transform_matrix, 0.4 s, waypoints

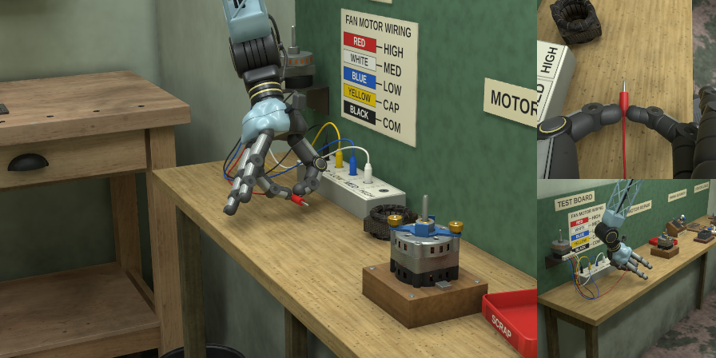R 692 -222 41, -17 -55 -82, -98 15 10, 5, tips 0 -18 158, 30 107 170, 0 10 161, -30 106 171. Camera -238 -1357 522, 59 76 -29, 78 -62 -3
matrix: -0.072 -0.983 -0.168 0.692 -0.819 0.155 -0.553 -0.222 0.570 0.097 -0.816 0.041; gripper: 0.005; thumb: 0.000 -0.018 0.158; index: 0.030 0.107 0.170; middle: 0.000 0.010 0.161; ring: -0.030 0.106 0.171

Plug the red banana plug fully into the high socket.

matrix: -0.117 -0.982 -0.145 0.697 -0.830 0.177 -0.529 -0.226 0.546 0.058 -0.836 0.046; gripper: 0.000; thumb: 0.000 -0.012 0.154; index: 0.030 0.105 0.172; middle: 0.000 0.000 0.156; ring: -0.030 0.108 0.170
